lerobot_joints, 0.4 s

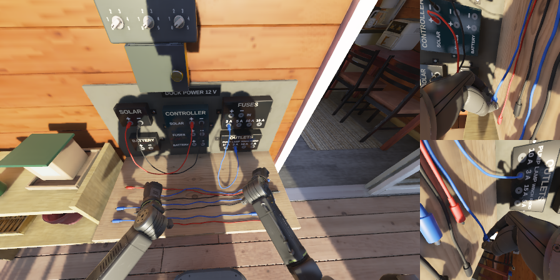R joints -2 13 -18 108 -34 -71 2, 471 -270 34, 9 -69 -72, 99 13 0, 1, tips 12 30 105, 13 50 106, 5 37 53, -8 34 48, -18 34 44. L joints -9 26 -31 122 142 68 -160, 431 219 60, 34 58 -74, -94 27 -22, 2, tips 12 -29 105, 15 -49 106, 6 -38 53, -9 -35 48, -18 -35 43. Torso joints 687. Base. Camera 133 -4 654, 70 -4 -71, -6 -100 0
{"right_j1.pos": -2.0, "right_j2.pos": 13.3, "right_j3.pos": -18.2, "right_j4.pos": 108.0, "right_j5.pos": -34.0, "right_j6.pos": -71.2, "right_j7.pos": 2.3, "right_grip.pos": 2, "right_thumb_x.pos": 12.3, "right_thumb_y.pos": 29.7, "right_thumb_z.pos": 104.6, "right_index_x.pos": 13.0, "right_index_y.pos": 50.1, "right_index_z.pos": 105.8, "right_middle_x.pos": 5.3, "right_middle_y.pos": 37.1, "right_middle_z.pos": 53.5, "right_ring_x.pos": -8.2, "right_ring_y.pos": 34.3, "right_ring_z.pos": 47.9, "right_little_x.pos": -18.1, "right_little_y.pos": 34.1, "right_little_z.pos": 43.5, "left_j1.pos": -9.3, "left_j2.pos": 26.1, "left_j3.pos": -31.0, "left_j4.pos": 121.9, "left_j5.pos": 142.0, "left_j6.pos": 67.7, "left_j7.pos": -159.6, "left_grip.pos": 2, "left_thumb_x.pos": 12.4, "left_thumb_y.pos": -29.2, "left_thumb_z.pos": 104.7, "left_index_x.pos": 14.6, "left_index_y.pos": -48.9, "left_index_z.pos": 106.1, "left_middle_x.pos": 5.6, "left_middle_y.pos": -38.0, "left_middle_z.pos": 52.6, "left_ring_x.pos": -8.8, "left_ring_y.pos": -35.0, "left_ring_z.pos": 47.7, "left_little_x.pos": -18.3, "left_little_y.pos": -34.9, "left_little_z.pos": 43.1, "t1.pos": 687.1, "forward.pos": 0.0, "left.pos": 0.0, "turn_left.pos": 0.0}

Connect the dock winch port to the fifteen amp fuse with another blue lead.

{"right_j1.pos": -13.5, "right_j2.pos": 20.1, "right_j3.pos": -17.3, "right_j4.pos": 122.8, "right_j5.pos": -28.3, "right_j6.pos": -68.0, "right_j7.pos": -3.3, "right_grip.pos": 0, "right_thumb_x.pos": 14.3, "right_thumb_y.pos": 44.8, "right_thumb_z.pos": 99.6, "right_index_x.pos": 16.0, "right_index_y.pos": 34.3, "right_index_z.pos": 100.0, "right_middle_x.pos": 5.3, "right_middle_y.pos": 38.0, "right_middle_z.pos": 52.1, "right_ring_x.pos": -8.2, "right_ring_y.pos": 35.5, "right_ring_z.pos": 46.8, "right_little_x.pos": -17.9, "right_little_y.pos": 34.3, "right_little_z.pos": 43.4, "left_j1.pos": -21.0, "left_j2.pos": 34.5, "left_j3.pos": -29.3, "left_j4.pos": 134.4, "left_j5.pos": 129.6, "left_j6.pos": 52.3, "left_j7.pos": -143.9, "left_grip.pos": 0, "left_thumb_x.pos": 16.5, "left_thumb_y.pos": -51.0, "left_thumb_z.pos": 95.3, "left_index_x.pos": 17.6, "left_index_y.pos": -26.9, "left_index_z.pos": 96.1, "left_middle_x.pos": 5.5, "left_middle_y.pos": -38.0, "left_middle_z.pos": 52.1, "left_ring_x.pos": -9.0, "left_ring_y.pos": -35.1, "left_ring_z.pos": 47.5, "left_little_x.pos": -17.8, "left_little_y.pos": -34.4, "left_little_z.pos": 42.7, "t1.pos": 687.3, "forward.pos": 0.0, "left.pos": 0.0, "turn_left.pos": 0.0}
